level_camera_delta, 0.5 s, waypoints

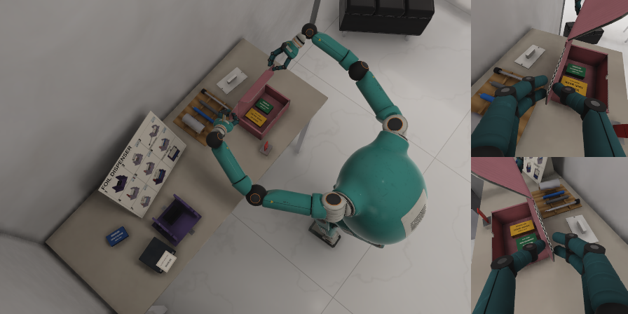R 150 1792 1092, -69 57 -44, -53 1 85, 11, tips 0 -15 145, 12 12 147, -12 14 146. L -56 1793 836, 28 57 77, 94 0 -33, 7, tips 0 13 145, 12 -11 146, -12 -11 146. Base. Camera 1981, -2 94 33, 100 2 0

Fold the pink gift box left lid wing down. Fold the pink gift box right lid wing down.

R505501493500516500490t500506500i500492500m500496500 L509501496500483500493t500488496i500510497m500511497 B500500500
